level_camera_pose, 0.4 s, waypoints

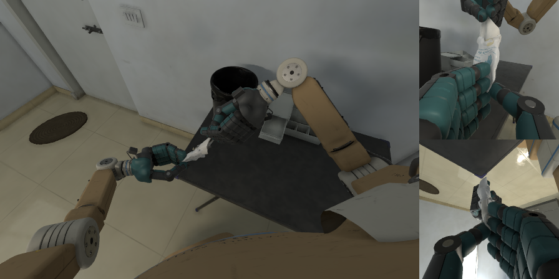R 19 462 365, -73 66 -20, 26 0 -97, 0, tips 0 -10 180, 43 8 184, 14 8 184, -14 8 184, -43 8 184. L -108 616 337, 99 -1 11, 11 -6 -99, 0, tips 0 13 181, 43 -8 184, 14 -8 184, -14 -8 184, -43 -8 184. Camera 1488, 0 81 59, 100 0 0
R505616341427566480526500403000t500500500i500500500m500500500r500500500l500500500 L473654334599499511511494401000t500500500i500500500m500500500r500500500l500500500

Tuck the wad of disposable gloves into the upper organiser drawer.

R504616341428566481526500403000t500526486i500487494m500487494r500487494l500487494 L472655333599500511511493401000t500472485i500512494m500512494r500512494l500512494
